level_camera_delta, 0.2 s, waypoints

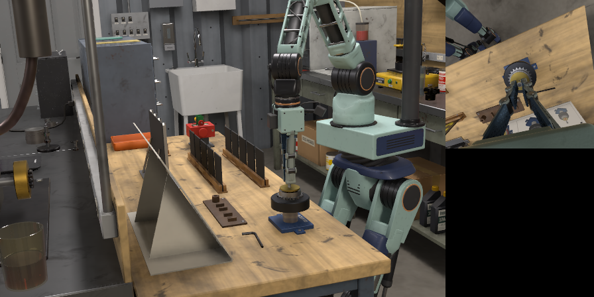R 150 442 1439, 0 100 0, 16 0 -99, 12. Base. Camera 1419, -1 24 97, 100 5 0

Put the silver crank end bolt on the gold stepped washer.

R500504500500500500488 B500500500
